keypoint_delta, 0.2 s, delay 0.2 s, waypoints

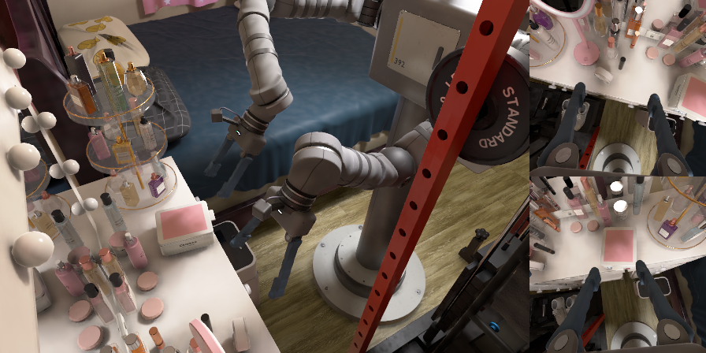R -124 630 639, -53 80 -28, -47 0 89, 72. L -25 624 393, -44 85 -30, -56 0 83, 124. Camera 787, -1 69 72, 100 1 0

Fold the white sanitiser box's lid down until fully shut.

R502500502513500474486500525 L499500501501501498501500498
